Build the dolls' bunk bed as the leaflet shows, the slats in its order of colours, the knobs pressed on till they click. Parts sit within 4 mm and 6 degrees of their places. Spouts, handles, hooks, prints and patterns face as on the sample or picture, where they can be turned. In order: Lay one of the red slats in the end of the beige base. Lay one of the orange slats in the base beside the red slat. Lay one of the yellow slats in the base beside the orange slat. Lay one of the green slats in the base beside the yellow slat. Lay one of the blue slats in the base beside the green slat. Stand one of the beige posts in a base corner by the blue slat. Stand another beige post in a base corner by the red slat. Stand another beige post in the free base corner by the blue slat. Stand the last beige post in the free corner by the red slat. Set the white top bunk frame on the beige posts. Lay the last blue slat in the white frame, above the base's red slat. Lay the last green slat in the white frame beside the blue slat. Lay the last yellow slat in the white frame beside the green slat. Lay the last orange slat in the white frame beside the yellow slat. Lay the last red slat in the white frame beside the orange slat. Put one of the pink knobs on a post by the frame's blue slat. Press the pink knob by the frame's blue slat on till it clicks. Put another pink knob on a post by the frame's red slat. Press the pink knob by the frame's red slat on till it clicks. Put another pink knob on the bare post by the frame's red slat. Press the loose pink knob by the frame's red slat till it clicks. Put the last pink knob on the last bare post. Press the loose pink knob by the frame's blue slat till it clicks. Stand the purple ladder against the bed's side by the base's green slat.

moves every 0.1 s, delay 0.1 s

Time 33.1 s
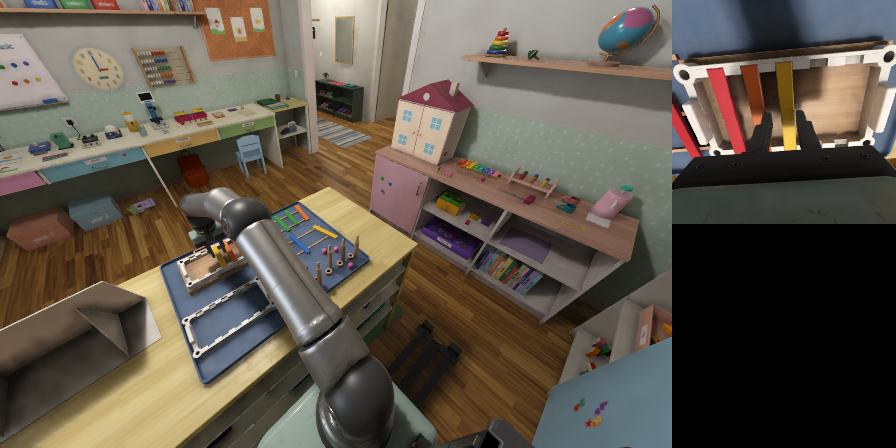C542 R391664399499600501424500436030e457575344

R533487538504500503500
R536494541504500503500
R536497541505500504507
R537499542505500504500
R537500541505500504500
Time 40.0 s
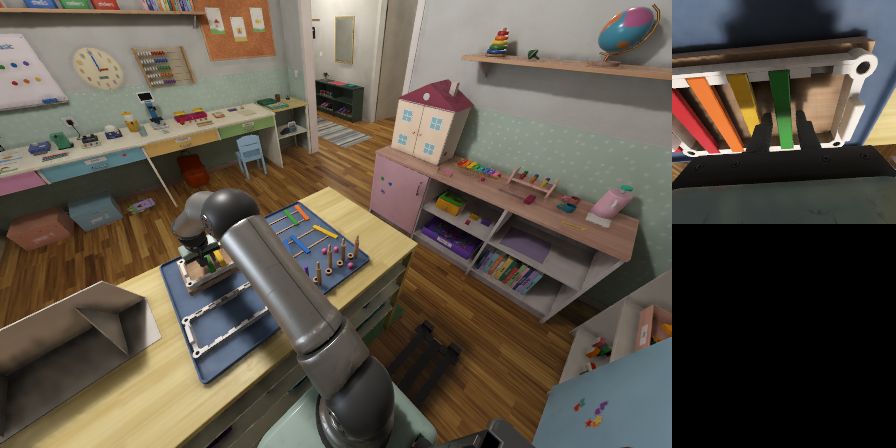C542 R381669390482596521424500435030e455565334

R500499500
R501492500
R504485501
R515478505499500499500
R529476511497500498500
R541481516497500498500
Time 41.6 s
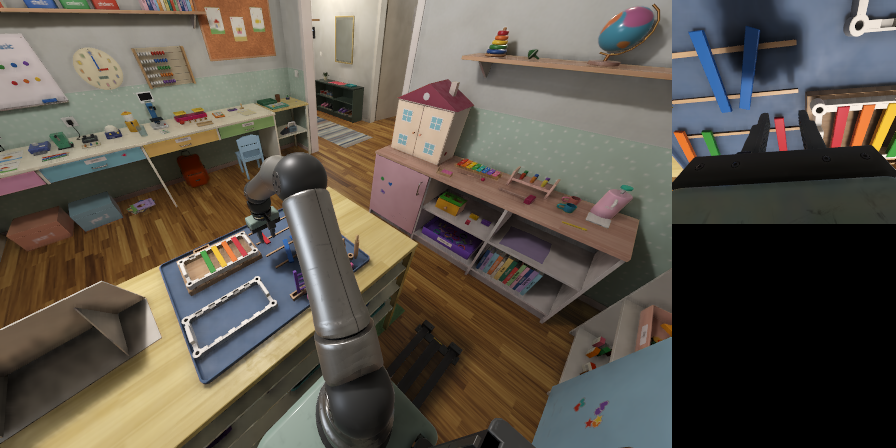C542 R438658411494600507424500435037e488553346

R550510518496499496500
R542514516497500497500
R532518512498500498500
R517519507
R506517503
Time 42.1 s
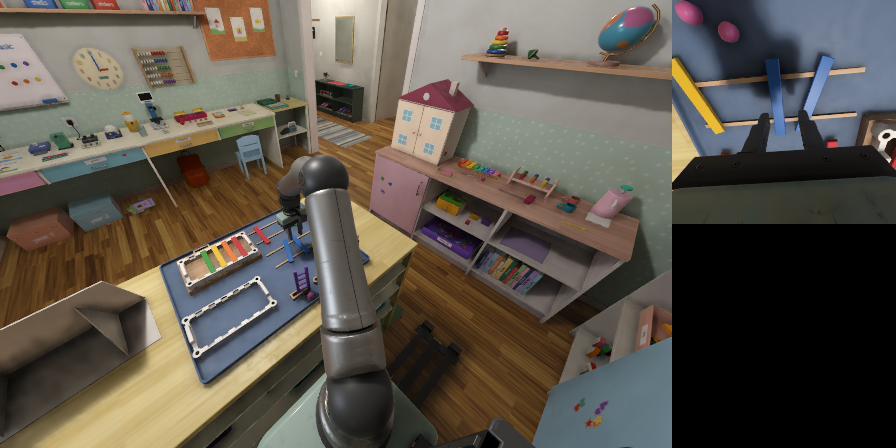C542 R463665420499600500425500434037e498557352

R500510500
hold
hold
hold
R500507500
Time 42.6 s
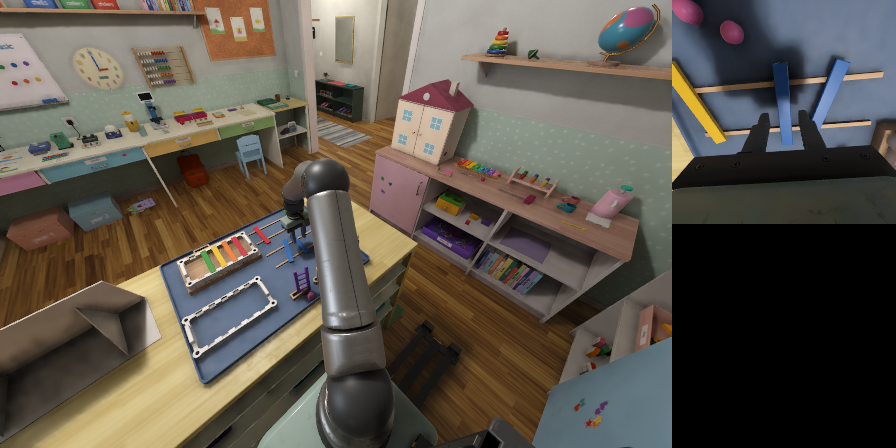C542 R464669421500600500425500434037e498560354

R500514500
R500518500
R500516500
R500510499
hold
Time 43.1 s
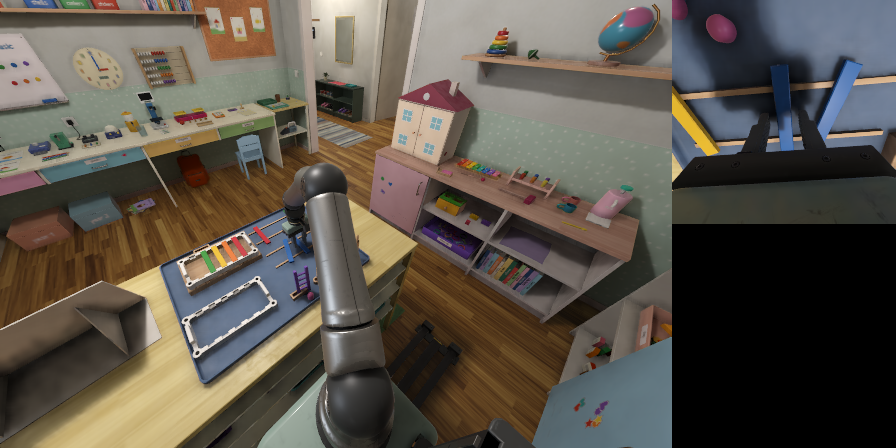C542 R464677421500600500425500434037e497563356

hold
R500499500500501500463
hold
R500500500
hold
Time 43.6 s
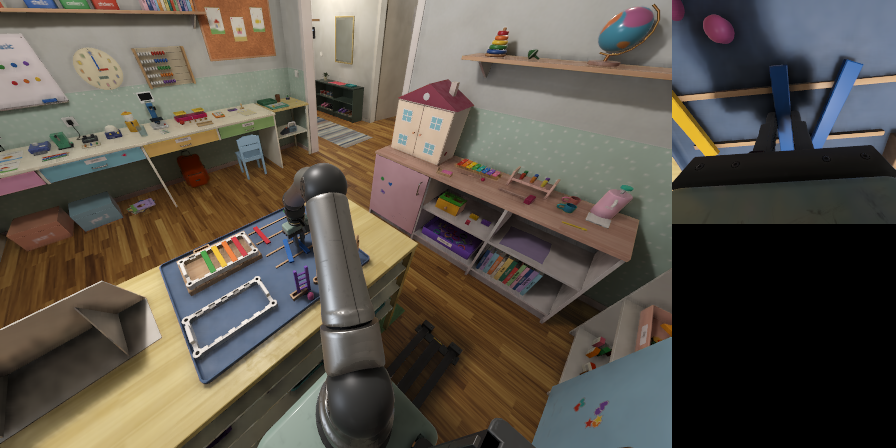C542 R464677421500600500424500435018e497563356

R500499500
R499493500
R497485499
R489475496
R479469491
R468470487
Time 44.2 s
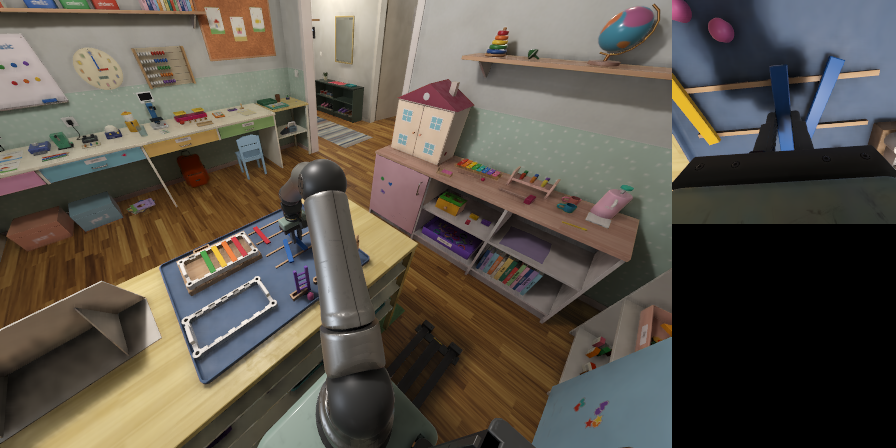C542 R461669419499600500424500435018e496560354

R459477483
R454484482
R453488481
R453492481e479502494
R452494481
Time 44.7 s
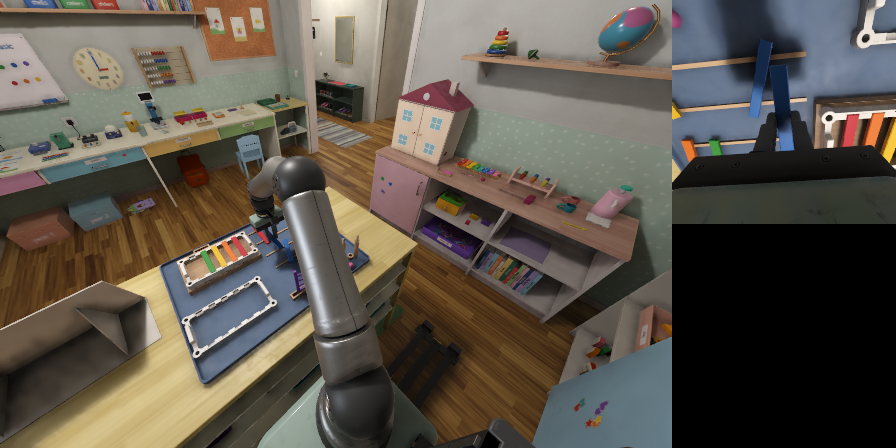C542 R437658410500600500424500435018e486555347

R452495481
R452496480500501500500
R452496480
R452496480
R452496481
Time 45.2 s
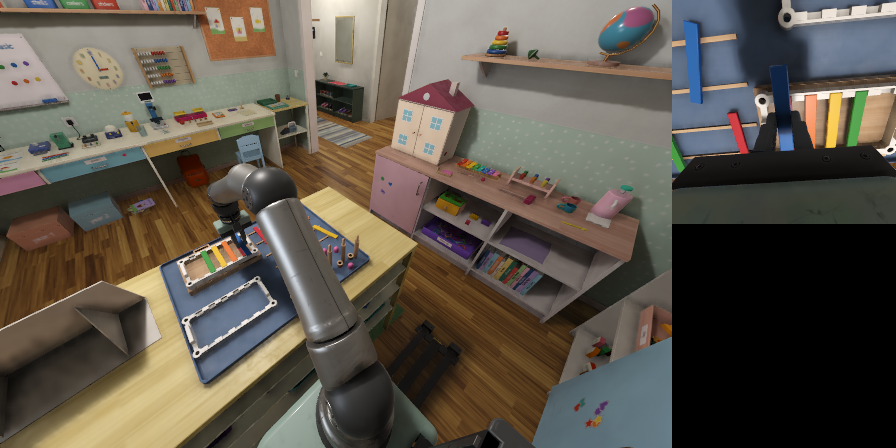C542 R411656399500600500424500435018e472558343

R453498481
R455500482
R457502482
R459505483
R462509485
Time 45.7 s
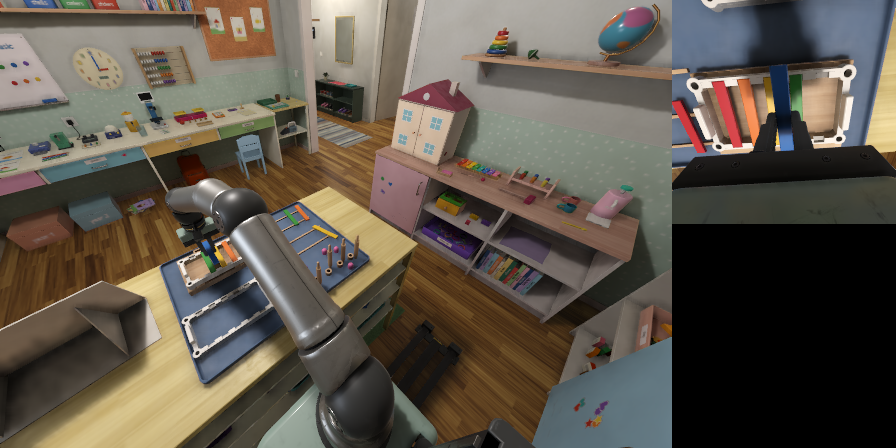C542 R386655389500600500424500435018e457567339

R469516488
R476521491
R487521495500501500500
R496517498
R500509501
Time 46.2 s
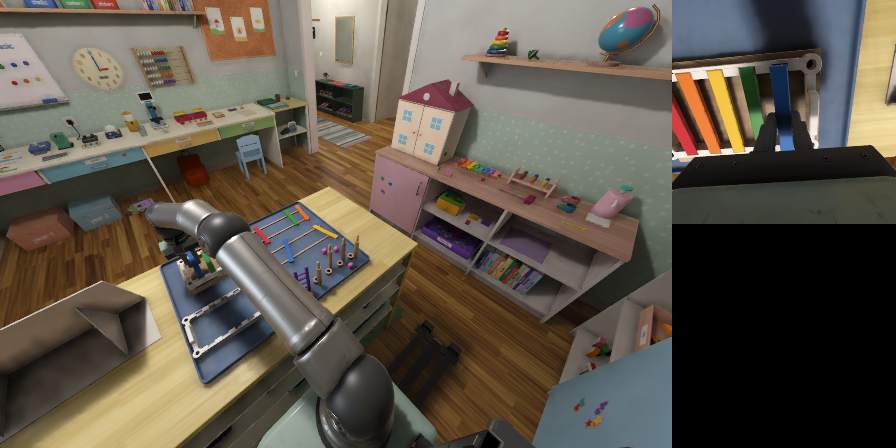C542 R373665384500600500423500436018e446580336

hold
R500500500
hold
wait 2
R500501500
R500503500
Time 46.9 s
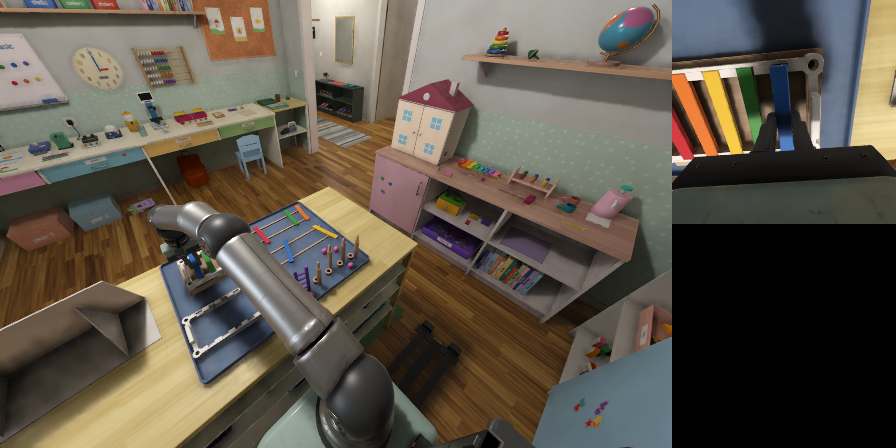C542 R373666384500600500423500436018e446581336

R500505500
R500505500
R500505500
R500505500
R500505500
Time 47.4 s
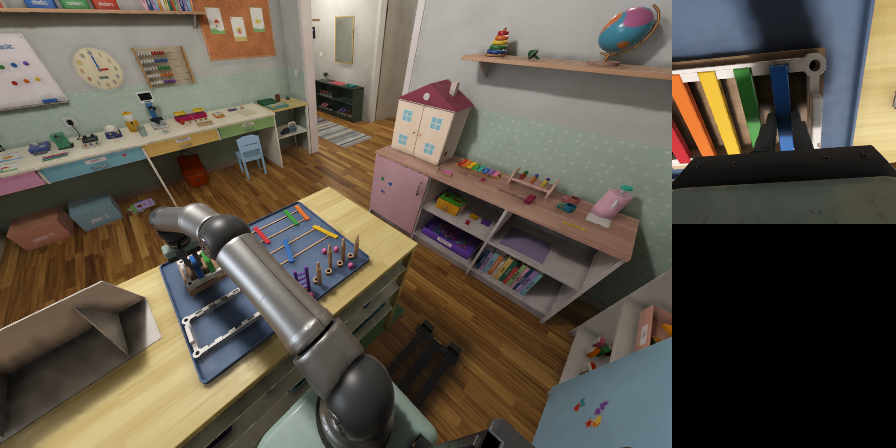C542 R373669384500600500423500436018e445582337

hold
hold
R500500500500500500500
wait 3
R500500500500500500512
hold
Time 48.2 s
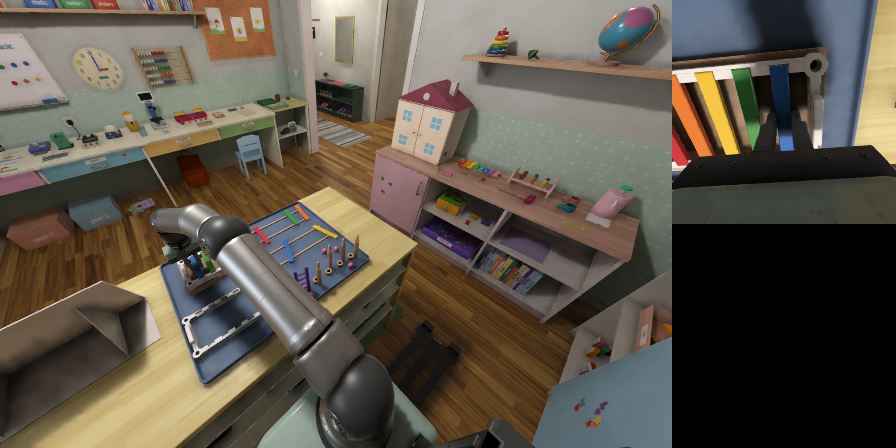C542 R373669384500600500423500436018e445582337

hold
hold
hold
R500495500
R502489500
R514482501
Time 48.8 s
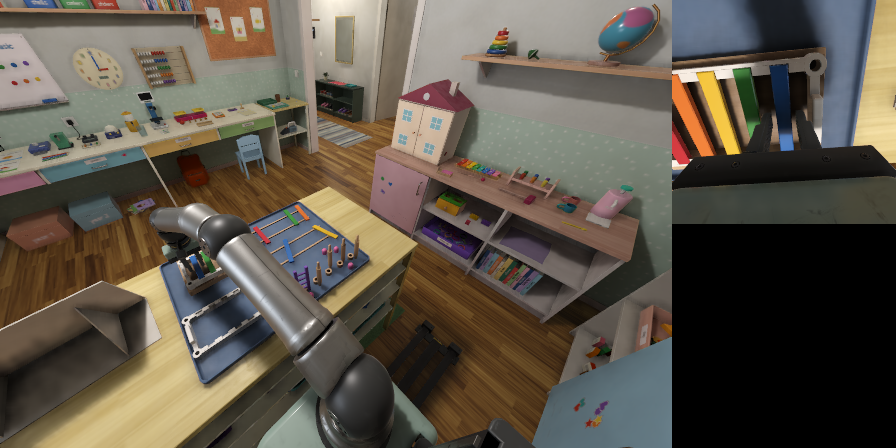C542 R373668384500600500423500436030e446582337

R528478503501500501500
R540478506502500502500
R546481506503500502500
R549484507503500502500
R550486507502499502500
